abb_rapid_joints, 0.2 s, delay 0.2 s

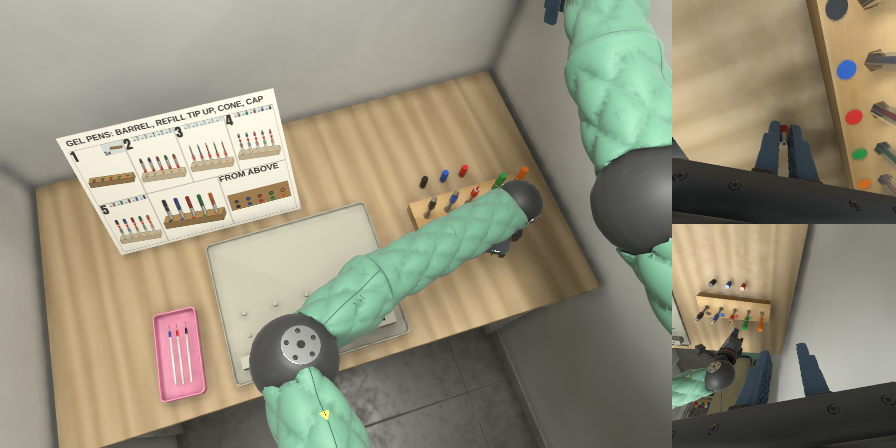R joints 108 -13 114 46 51 101 -46, 993 -385 413, -30 -8 -95, 28 -96 -1, 30. L joints 84 4 -106 82 86 -73 133, 744 -219 45, 0 0 -100, 80 -60 0, 11. Torso joints 724. Base. Camera 534 220 1068, 34 -14 -93, -38 -92 0
T_ROB_R: MoveAbsJ [107.8,-12.9,114.1,45.8,51.4,100.6,-46.0], vmax, fine, tool0;
T_ROB_R: g_MoveTo 29.6;
T_ROB_L: MoveAbsJ [84.5,3.9,-106.1,82.2,85.8,-73.0,132.9], vmax, fine, tool0;
T_ROB_L: g_MoveTo 10.8;
Set_torso [723.8];
Set_base [0.0,0.0,0.0];

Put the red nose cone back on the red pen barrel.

T_ROB_R: MoveAbsJ [107.8,-13.0,114.2,46.0,51.5,100.5,-46.1], vmax, fine, tool0;
T_ROB_L: MoveAbsJ [86.4,4.2,-105.1,83.0,87.6,-74.4,133.8], vmax, fine, tool0;
T_ROB_L: g_MoveTo 8.2;
